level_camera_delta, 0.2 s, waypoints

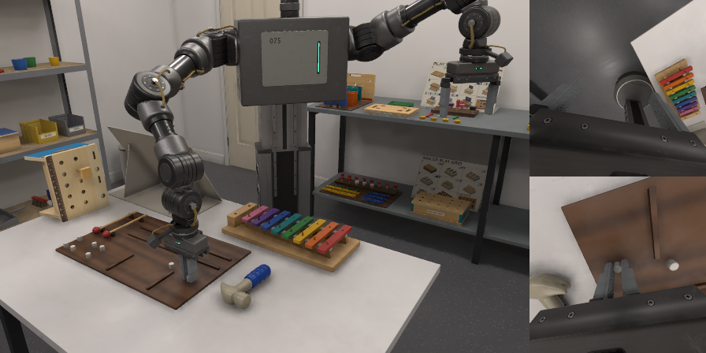R -209 620 919, 0 100 0, -81 0 59, 13. L 498 242 1049, 0 100 0, -99 0 -14, 110. Base. Camera 643, -1 36 93, 100 3 0

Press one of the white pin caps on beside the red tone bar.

R500500500500500500487 L500500500 B500500500
